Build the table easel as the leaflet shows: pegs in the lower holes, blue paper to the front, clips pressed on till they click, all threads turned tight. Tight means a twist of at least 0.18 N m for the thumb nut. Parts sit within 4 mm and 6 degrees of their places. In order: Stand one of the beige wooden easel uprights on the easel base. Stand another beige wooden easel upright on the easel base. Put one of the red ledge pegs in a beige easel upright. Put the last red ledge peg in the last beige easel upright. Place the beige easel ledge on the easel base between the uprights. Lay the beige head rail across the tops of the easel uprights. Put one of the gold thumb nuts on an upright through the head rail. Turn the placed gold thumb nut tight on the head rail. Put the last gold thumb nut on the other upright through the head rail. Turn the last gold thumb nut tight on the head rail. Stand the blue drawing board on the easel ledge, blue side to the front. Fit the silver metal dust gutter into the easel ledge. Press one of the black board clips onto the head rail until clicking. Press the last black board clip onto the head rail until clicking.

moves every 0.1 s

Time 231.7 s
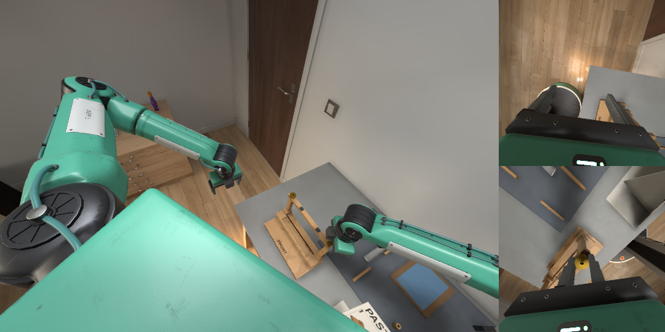C550 R573672298500600500478500402025e641590240 L476659351491599514589502546096e399562352 E532550

R500499499500548500500
R500500499500548500500
R499500498500548500500
R499500498500549500500
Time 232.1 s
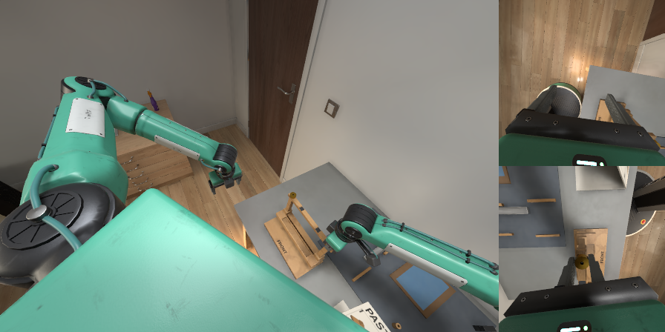C550 R573672298499600500414500449025e640596237 L476659351491599514589502546096e399561353 E532550

R500500499500549501500
R500500499500549501500e496514492
R500500498500549500500
R499500498500549500500
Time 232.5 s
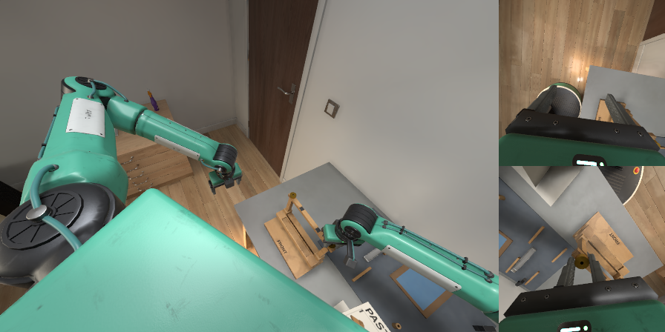C550 R573672298499600500400499509027e638603233 L476659351491599514589502546096e399561353 E532550

R499500498500548501505
R499500499500548501500e494514493
R500500499500549500500
R500500499501549500500
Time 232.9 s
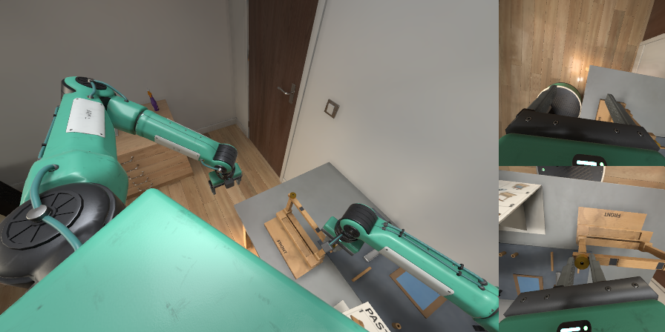C550 R573672298499600500438499579027e636609230 L476659351491599514589502546096e399562353 E532550

R500500498501549500500
R499500498500545500500e492515494
R500500498500529500500
hold
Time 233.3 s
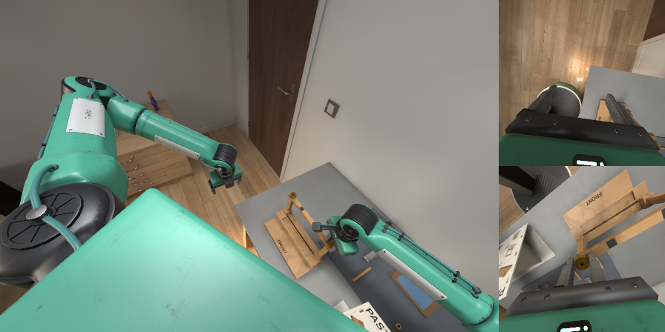C550 R573672298499600501494499600028e633615226 L476659351491599514589502546096e399561352 E532550

hold
hold
L503498496499501499500
L506498493498503498500
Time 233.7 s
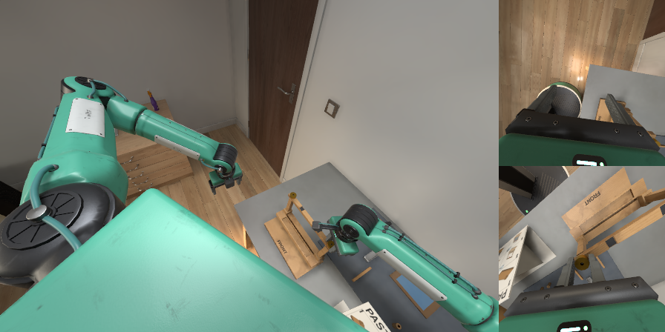C550 R573672298499600501495499600027e633615226 L477659351492599513590501545096e399561352 E532550

L511497488496506497500
L516495483493508496500
L520494479491510494500
L523493476490512493500
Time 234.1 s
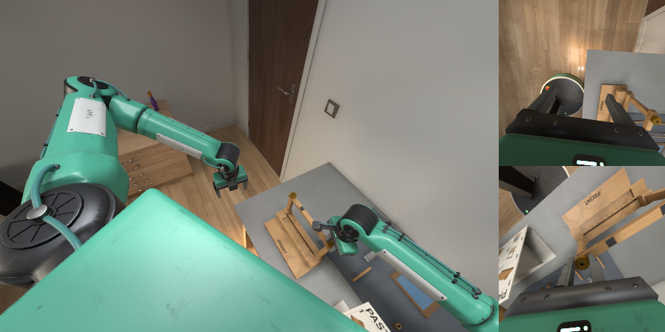C550 R573672298499600501495499600027e633615226 L484657344500600503595499532096e400562353 E532550

L524492474490513492500e510498505
L524492474491513491500
L524491475491513490500
L525490475491512490500
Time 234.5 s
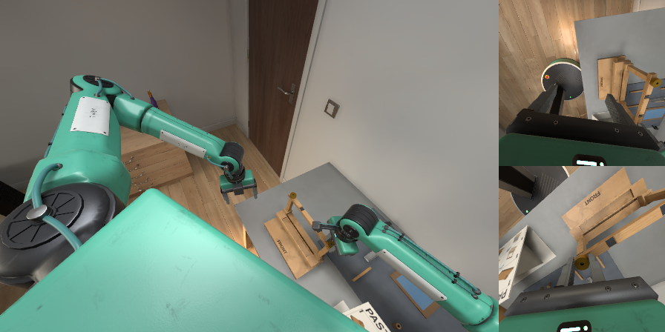C550 R573672298499600501495499600027e633615226 L494654333513598487598489514096e403562355 E532550

L524489475492512490500
L524487475492512489500e507500504
L525486476492511488500e508500504
L525485476493510487500e506502503
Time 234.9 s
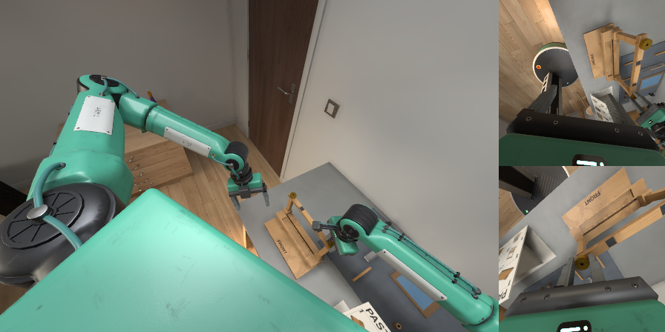C550 R573672298499600501495499600027e633615226 L505648323525593473596473500096e406562356 E532550

L524485477493510486500e505504502
L524483478493510486500
L523482479494509486500
L524480480495508485500
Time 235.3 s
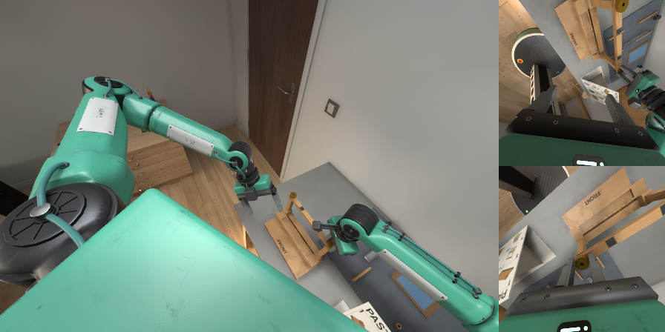C550 R573672298499600501495499600027e633615226 L515641314539583460588453490096e408563357 E532550

L523480481495508484500
L523479482496507484500
L522478484496506483500
L522477485496505483500
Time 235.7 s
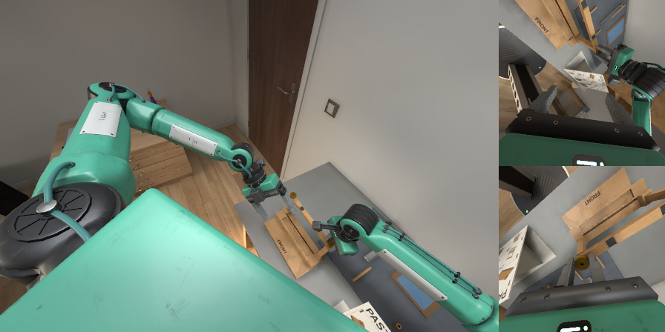C550 R573672298499600501495499600027e633615226 L524633308552570451575435486096e409567357 E532550

L521477488497504483500
L521476489498504482500
L520475491498503482500
L519475494499501482500
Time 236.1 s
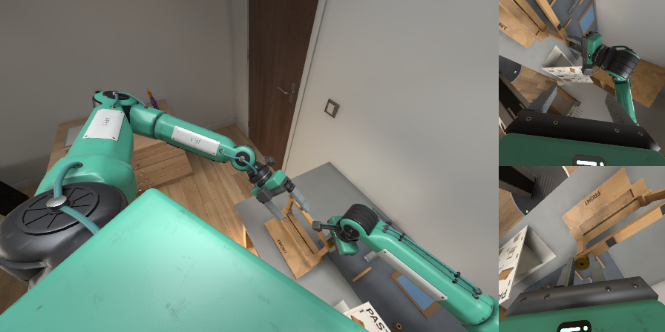C550 R573672298499600501495499600027e633615226 L534622304566550445552416485096e409572356 E532550

L518475497499499482500
L517475498500499482500
L515476501500498482500
L514476504501496482500
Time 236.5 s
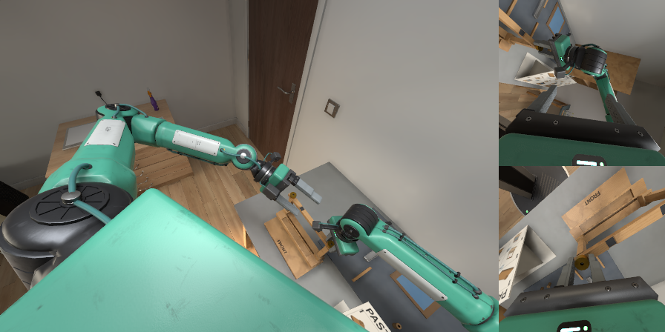C550 R572672298499600501495499600027e633615226 L541611305579530447527405486096e408580354 E532550

L513477507502494483500
L512477509502493483500
L511479512502493483500
L509481515503491484500
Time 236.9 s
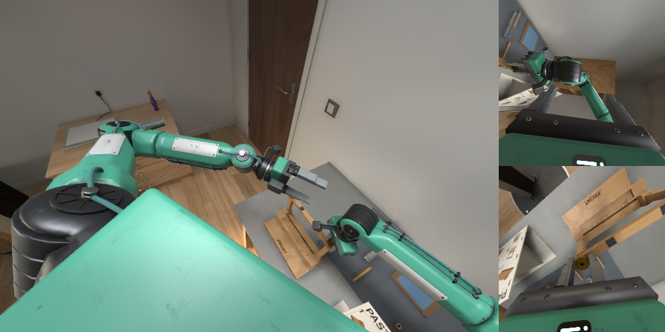C550 R573672298499600501495499600027e633615226 L546602311589511456504401485096e405591349 E532550

L506482518503490486500
L504484520503489487500
L502487523504487487500
L501489525504486488500
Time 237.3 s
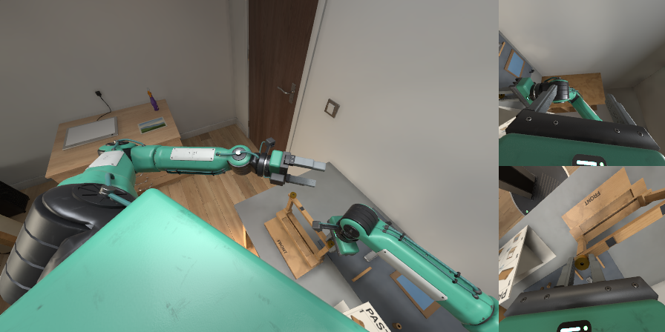C550 R573672298499600501495499600027e633615226 L547596321596494473488403479096e402603341 E532550

L498491527504486490500
L495495529505485492500
L493498530505484493500
L491501531505483494500
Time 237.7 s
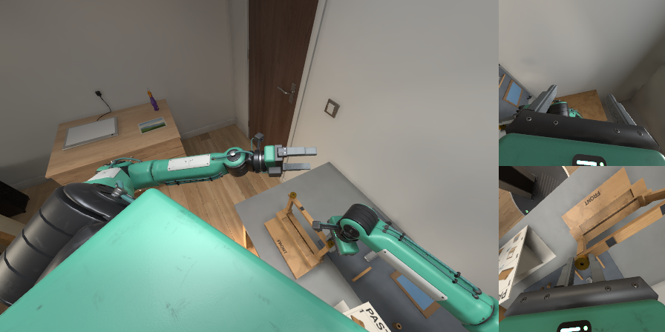C550 R573672298499600501495499600027e633615226 L545594334599484494483407469096e399614331 E532550

L488504531504483496500
L486507531504483497500
L486509529504484498500
L488509524504486499500
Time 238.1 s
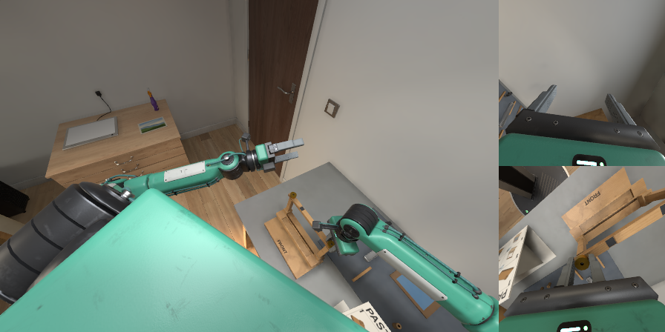C550 R573672298499600501495499600027e633615226 L539598348597480517489409459096e396622320 E532550

L491506516502490500500
L495503509501495500500
L498501504501498500500
hold
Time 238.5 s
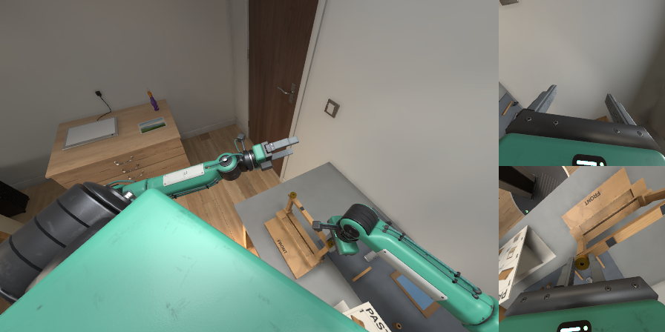C550 R573672298499600501495499600027e633615226 L537600353595480523492410457096e396625316 E532550

hold
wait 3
L501498497
L501498496
hold
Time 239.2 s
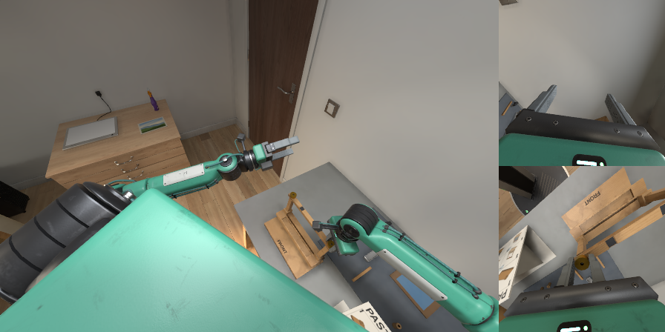C550 R573672298499600501495499600027e633615226 L537599352595480523492410457096e396625316 E532550

hold
hold
R501500498500500500523
hold
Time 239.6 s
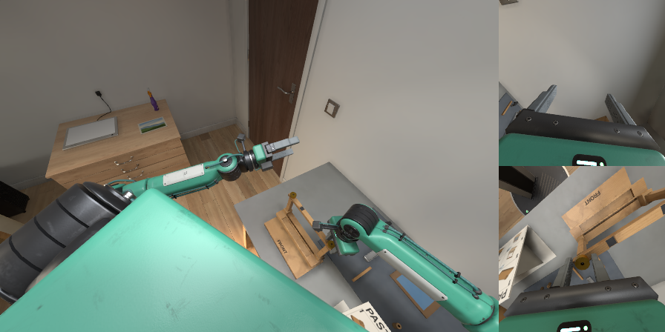C550 R573672298499600501495499600048e633615226 L537599352595480523492410457096e396624316 E532550

hold
hold
R499498499 L500499499
R499495499
R500489499
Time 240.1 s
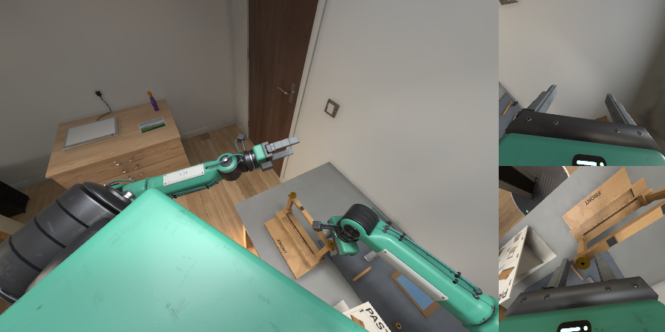C550 R573671298499600501495499600050e633615227 L537599352595480523492410457096e396624317 E532550

R500483499
R500477499500499500500
R500472499500496500500
R501469500500492500500e506484509
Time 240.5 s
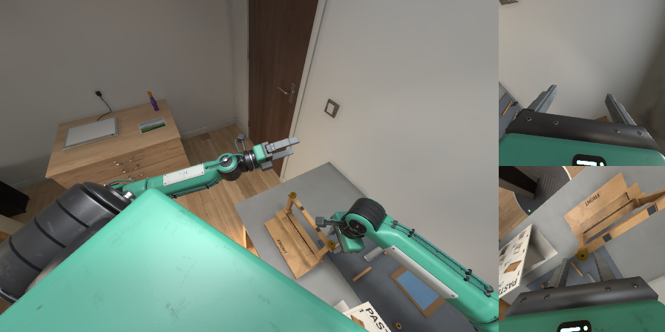C550 R573662298499600501493499600050e634612228 L537599352595480523492410457096e396624317 E532550

R501468501500488500500e507482511
R502468503500485500500e507481512
R504468504499483499500
R506468507499482499500
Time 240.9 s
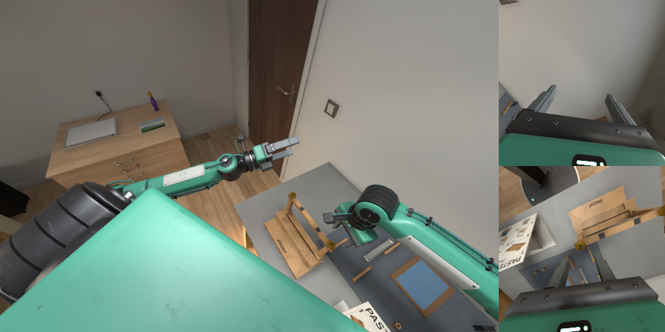C550 R574649300499600500472500596050e638605233 L537600352595480523492410457096e396625316 E532550

R508470509500481500500
R510473512500481500500
R513478516500482500500
R515485519500482500500
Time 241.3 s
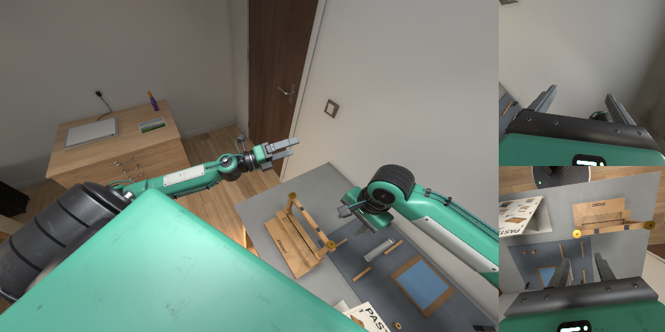C550 R578638306500600500446500584050e640597237 L537600352595480523492410457096e396625316 E532550

R517493521499481500500
R518502521499481500500
R517510520500482500500
R515516518501482499500
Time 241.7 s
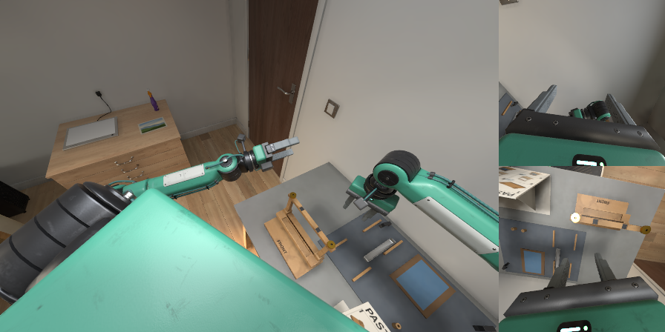C550 R586638315500600499425501566050e640593241 L537600352595480523492410457096e396625316 E532550

R513521516500481499500
R512525514500481500500
R511527512500482500500e497502505
R510528510500482500500
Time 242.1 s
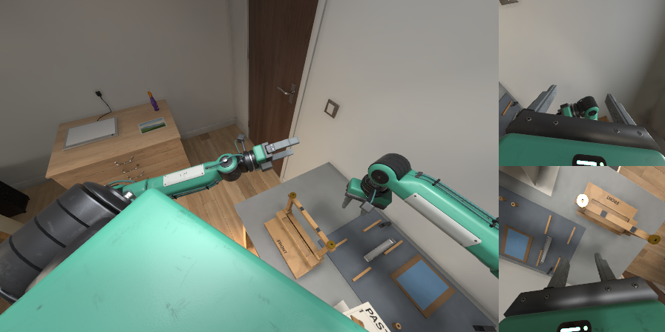C550 R591649322500600499409501542050e638594243 L537600352595480523492410457096e396625316 E532550

R509529509500481500500
R507530508500481500500
R506530507500482499500
R506530505500482499500
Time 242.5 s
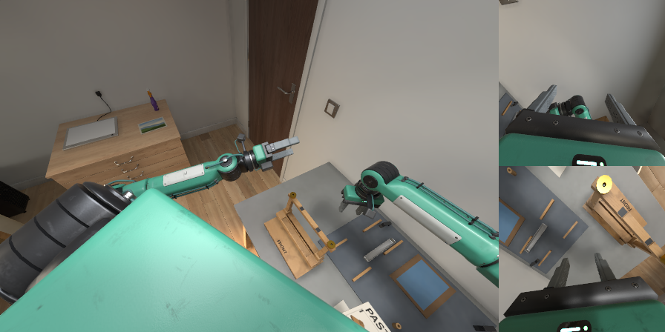C550 R594662326501600498401501516050e636597245 L537599352595480523492410457096e396625316 E532550

R505531504500482500500
R505531504500482500500
R505531504500481500500e492506507
R504531503500481500500e492506507
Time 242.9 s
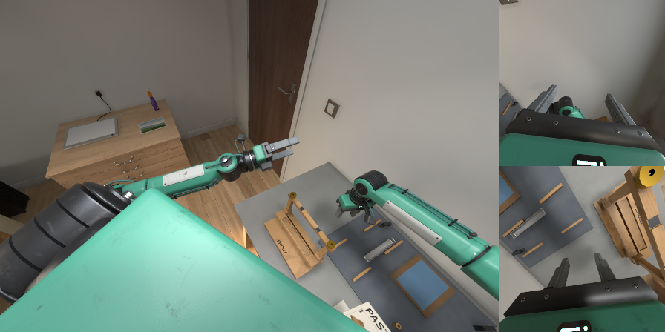C550 R597676328502600498401501488050e633601246 L537600352595480523492410457096e396625316 E532550

R503531503500482500500e491508506
R503532502500482500500e490510506
R503531502500481500500e489510508
R502530501499482500500e488510508
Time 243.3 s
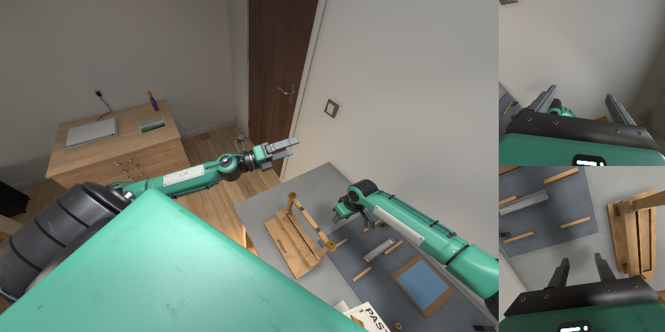C550 R598690330502600498408501460050e629604249 L537600352595480523492410457096e396625316 E532550

R502527500500485500500e489509507
R501521500500488500500
R501513499500492500500
R500507500500495500500
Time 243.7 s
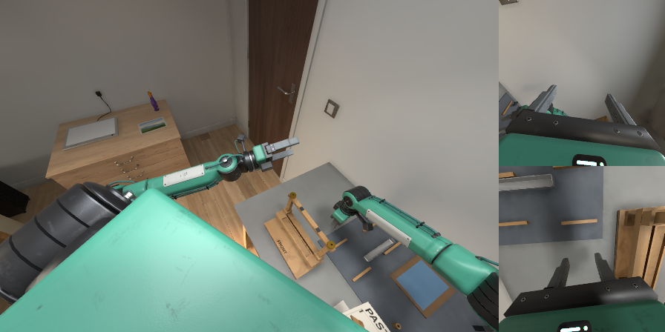C550 R598700330502600497417500444050e625608251 L537600352595480523492410457096e396625316 E532550

hold
hold
hold
B501498498
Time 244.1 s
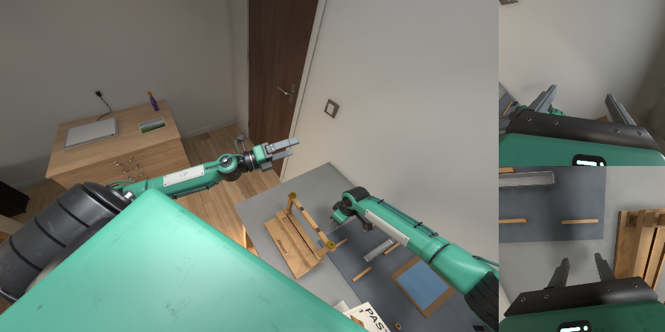C550 R598701331502600497418500442050e625608251 L537600352595480523492410457096e396625316 E532550

B506493488
B512485474
B518476460
B523468448
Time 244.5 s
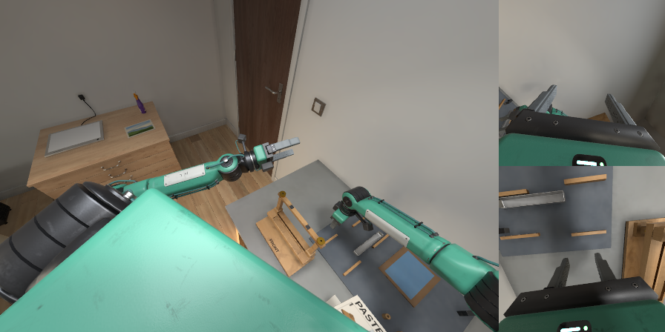C550 R600701331503600497418501442050e627608251 L538600352595480523491410457096e399625316 E532550

B528462438
B531458431
B531456427
B531456427
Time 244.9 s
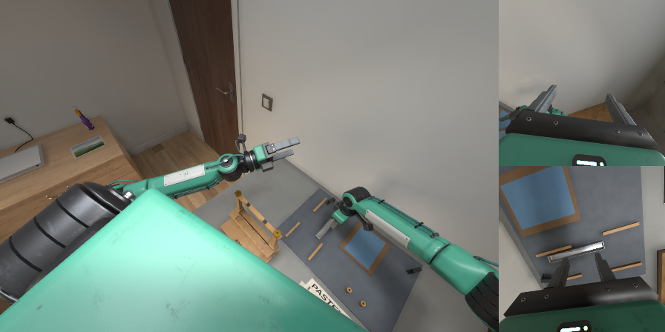C551 R598701330502600497418500443050e625608250 L537600352595480523492410457096e396625315 E532550

B530458430
B528461435
B524467443
B520474455
